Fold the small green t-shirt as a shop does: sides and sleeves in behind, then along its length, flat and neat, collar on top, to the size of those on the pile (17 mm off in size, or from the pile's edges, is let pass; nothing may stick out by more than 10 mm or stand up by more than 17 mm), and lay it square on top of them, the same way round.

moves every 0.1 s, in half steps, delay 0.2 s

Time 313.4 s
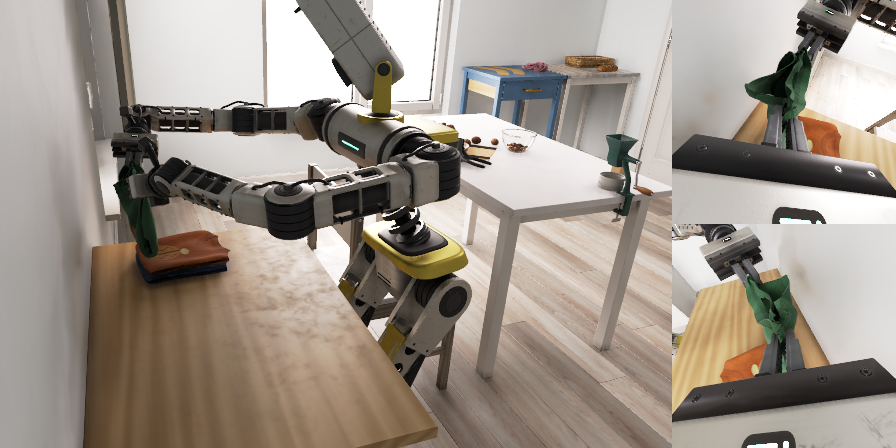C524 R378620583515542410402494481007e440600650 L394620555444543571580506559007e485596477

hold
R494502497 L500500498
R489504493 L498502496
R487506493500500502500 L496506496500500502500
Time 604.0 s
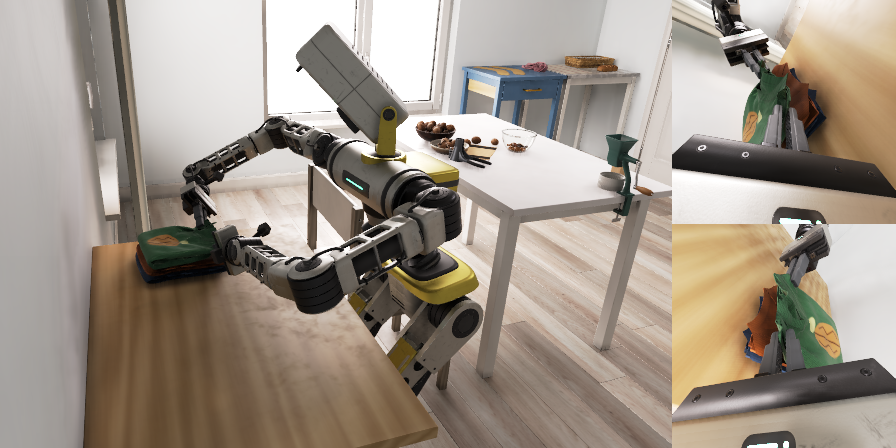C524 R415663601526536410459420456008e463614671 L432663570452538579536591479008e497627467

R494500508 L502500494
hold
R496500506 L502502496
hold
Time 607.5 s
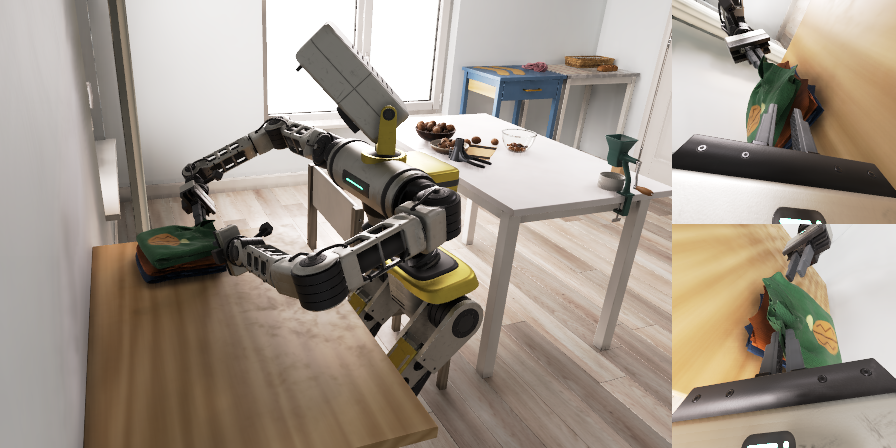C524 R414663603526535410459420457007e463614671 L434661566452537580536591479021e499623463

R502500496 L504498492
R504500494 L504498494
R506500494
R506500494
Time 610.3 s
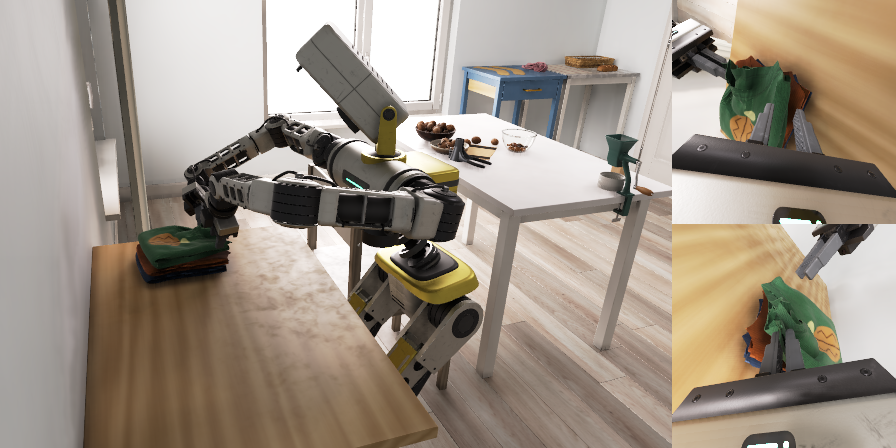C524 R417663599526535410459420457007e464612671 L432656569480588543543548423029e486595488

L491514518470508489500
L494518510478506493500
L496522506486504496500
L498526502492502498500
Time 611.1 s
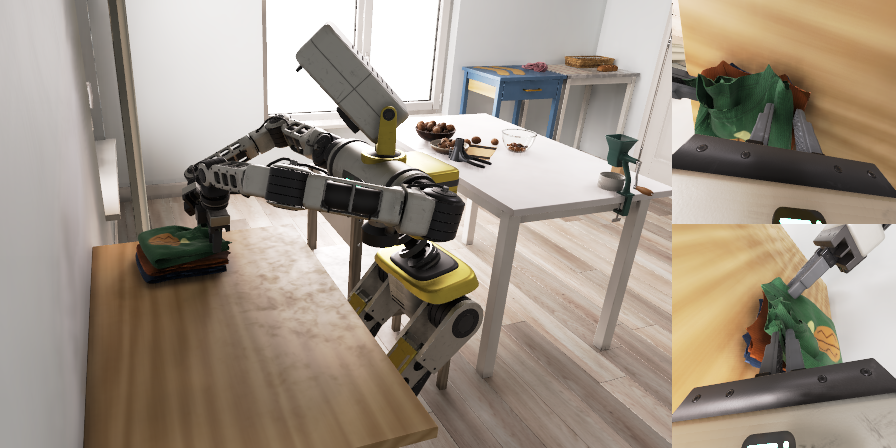C524 R417663599526535410459420457007e464612671 L430664573491598519540521411029e482598509

L500510500
hold
L500502500
hold
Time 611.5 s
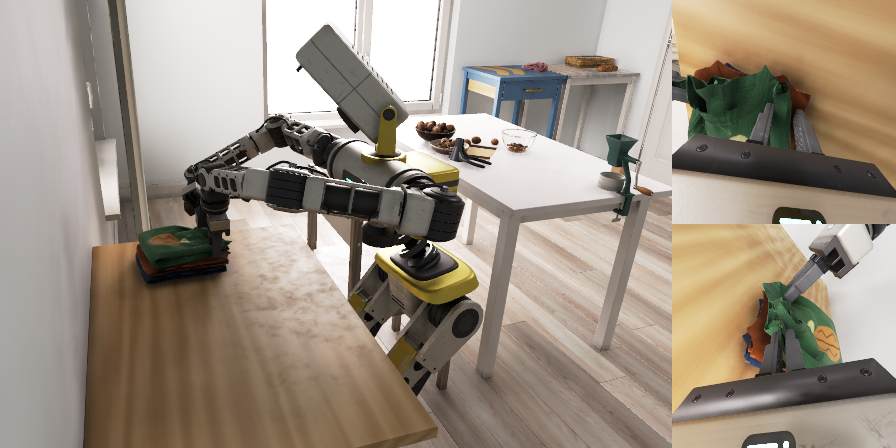C524 R417663599526535410459420457007e464612671 L429666573491598520540522411029e482599509

hold
L502500498
hold
L502500496
L502502496
L502502494
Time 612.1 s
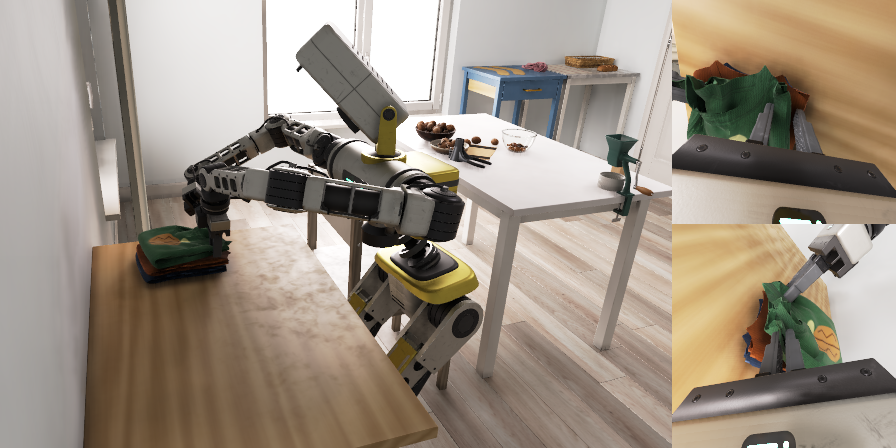C524 R417663599526535410459420457007e464613671 L430666573491598520540522411029e482599509

L504502494
hold
L502500496
hold
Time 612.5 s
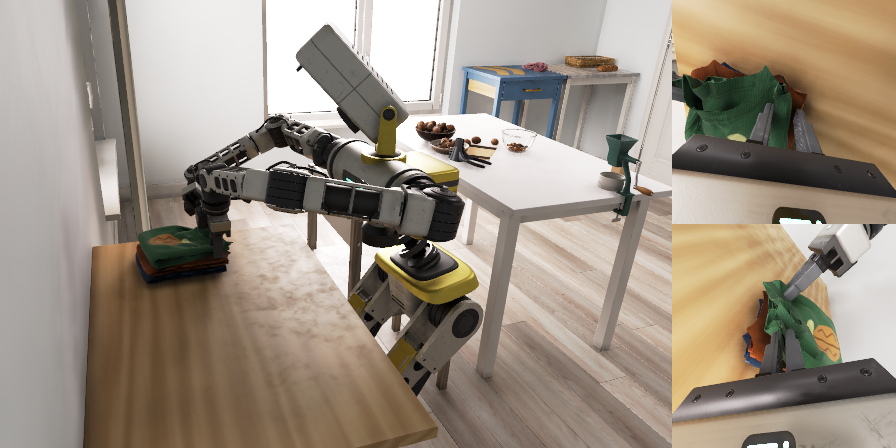C524 R417663599526535410459420457007e464613671 L430666572491598520540522411029e482598507

hold
hold
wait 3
R498502500
R498502502 L500502498
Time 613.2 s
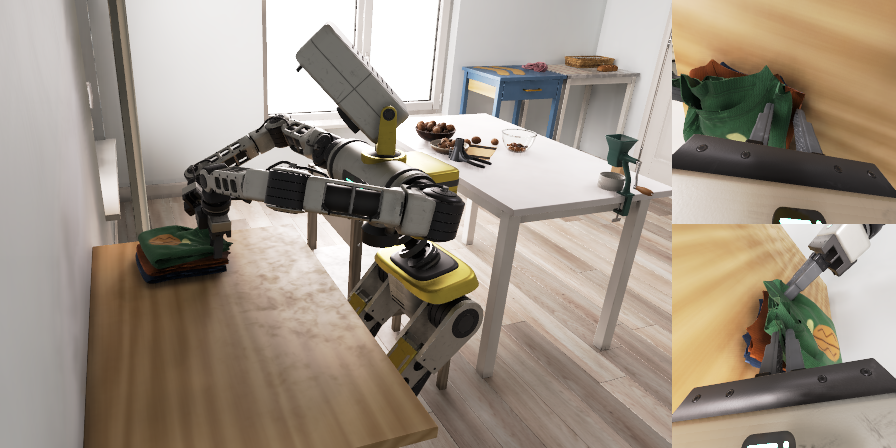C524 R417663599526535410459420457007e464613671 L431666571491598520540522411029e482598507

R498500504 L502502496
R498500506 L502500494
R498500506 L502500494
R496500506 L502500494
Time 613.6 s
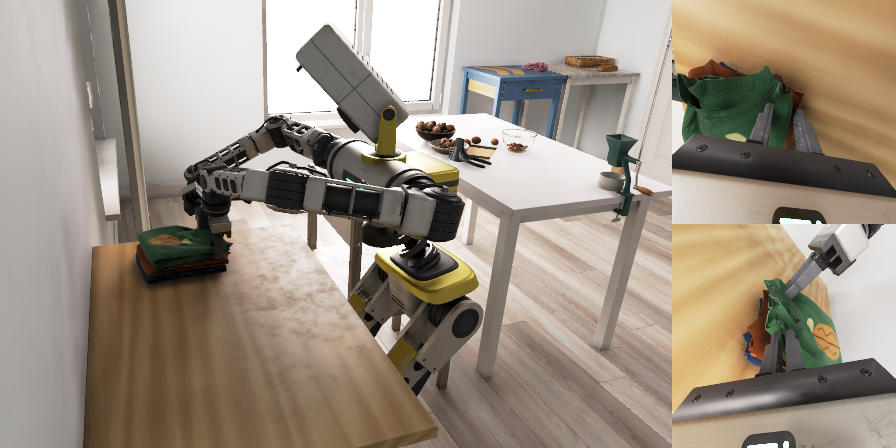C524 R416663600526535410459420457007e463613671 L431666571491598520540522411029e482598506

R496500506 L500500494
R498500506 L500500494
R498500506 L502502494
R498502504
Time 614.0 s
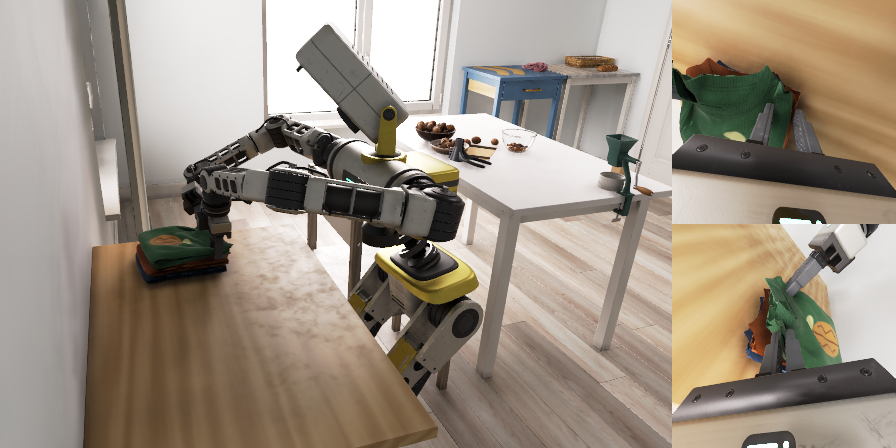C524 R416663601526535410459420457007e463613671 L431666569491598520540522411029e482598505

R498502504 L502500498
R498500504 L502500498
L500500498
hold
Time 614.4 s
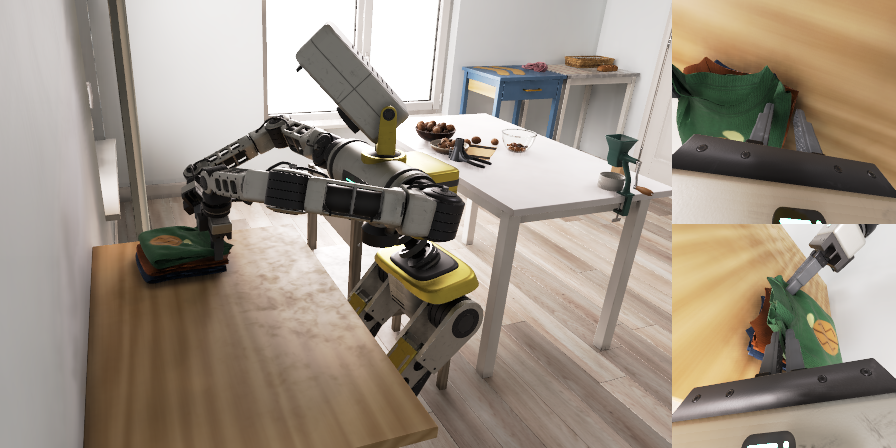C524 R415663602526535410459420457007e463613671 L431666569491598520540522411029e482598504

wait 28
R500500500500500500505
R498500500
R498498500500500500510
R498496498
R498494496502500500513
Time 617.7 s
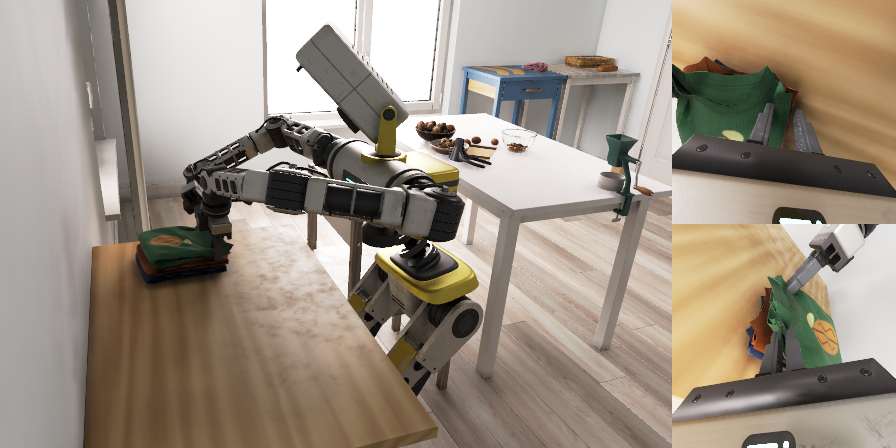C524 R415663602526535410459420457007e463613671 L431666569491598520540522411029e482598504

hold
R498496498
R496498502
R496500506
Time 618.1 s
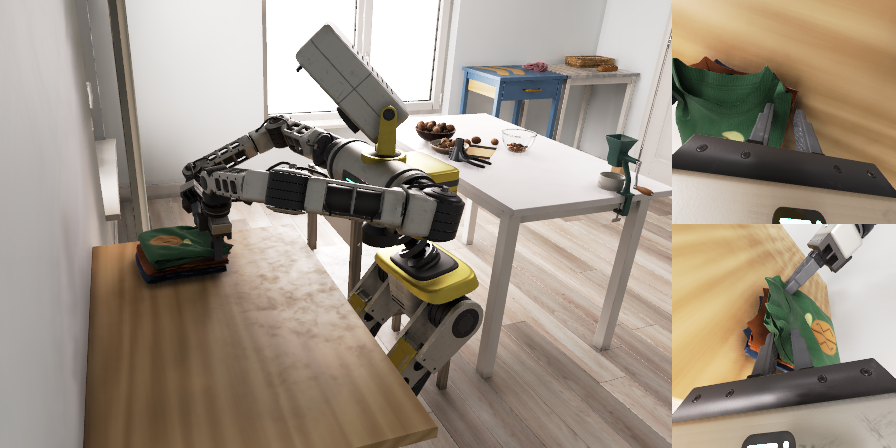C524 R415662602526536410459420456020e463613671 L431666569491598520540522411029e482598504

R494500508
R494500508
R492500510
R492500512
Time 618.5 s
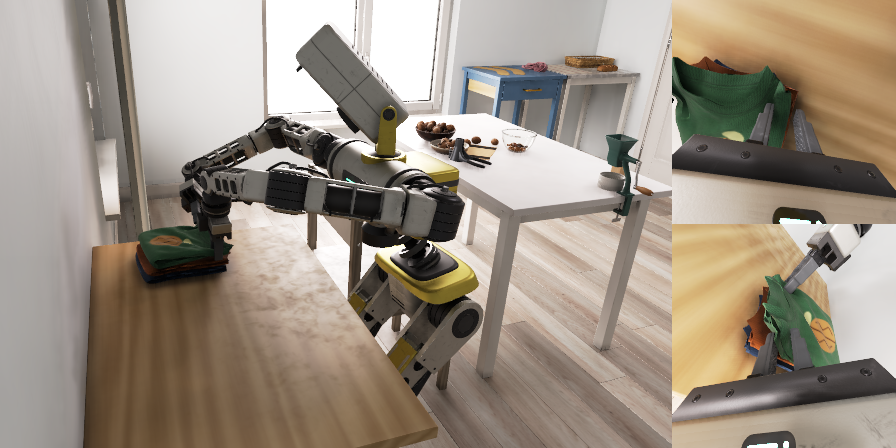C524 R414662603526536410459420456020e463614671 L431666569491598520540522411029e482598504

R492500512
R490500514502502498500
R488498514504504496500
R490498514504504494500
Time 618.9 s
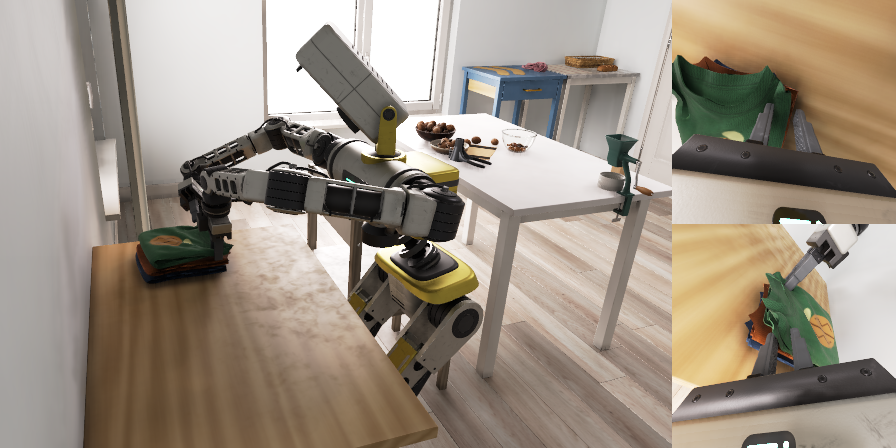C524 R412662606526536410458420456020e463614671 L431666569491598520540522411029e482598504

R490498512502504496500
R490498512
R490494512
R492490512
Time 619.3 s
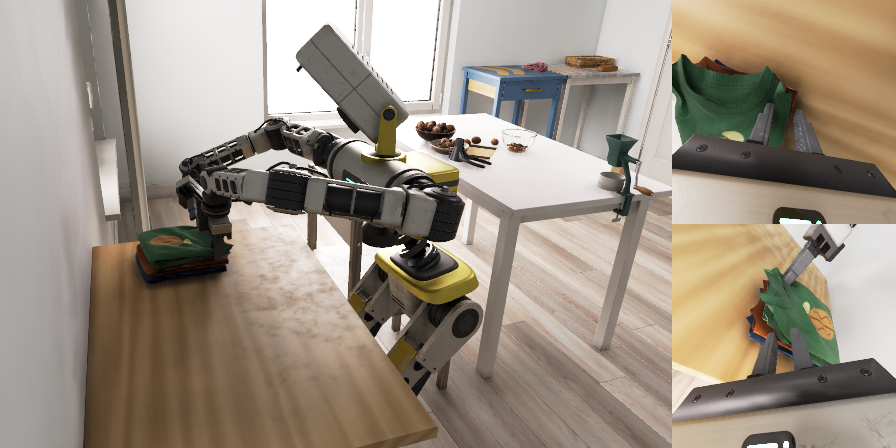C524 R410661609524537410455423456020e462615671 L431666569491598520540522411029e482598504

R492488510
R494490506
R496494504500500498500
hold
